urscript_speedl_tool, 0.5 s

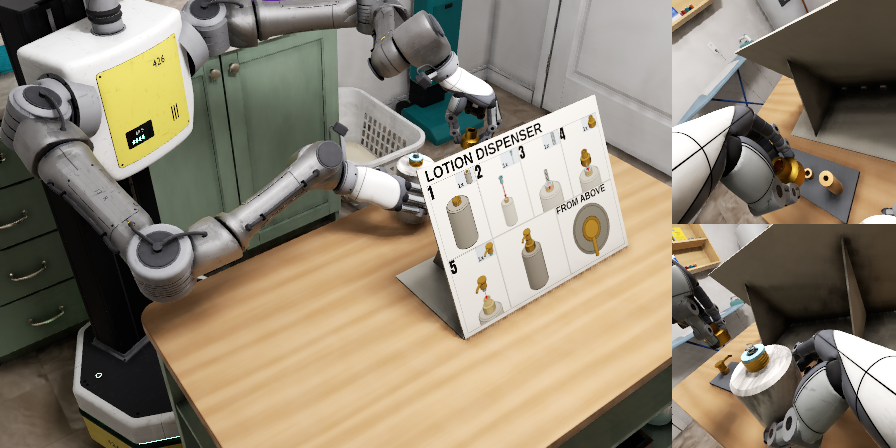R 135 836 1143, 56 53 63, 75 0 -67, 68, tips 12 9 134, 25 93 135, 7 94 135, -11 91 132. L 250 752 1190, 1 100 0, -100 1 7, 28, tips 15 -28 134, 26 -72 135, 6 -72 135, -11 -46 60. Base. Camera 906, -1 63 78, 100 2 0

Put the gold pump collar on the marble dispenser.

speedl(in_tool([0.000, 0.001, 0.000, 0.00, 0.00, 0.00]), a=5) # right
rq_move(124) # right
set_thumb([0.000, 0.000, 0.000]) # right
set_index([0.000, 0.000, 0.000]) # right
set_middle([0.000, 0.000, 0.000]) # right
set_ring([0.000, 0.000, 0.000]) # right
speedl(in_tool([0.033, 0.075, -0.051, -0.01, 0.01, -0.71]), a=5) # left
rq_move(221) # left
set_thumb([0.000, -0.002, 0.000]) # left
set_index([0.000, 0.000, 0.000]) # left
set_middle([0.000, 0.000, 0.002]) # left
set_ring([0.000, 0.000, 0.000]) # left
set_base([0.000, 0.000, 0.000])
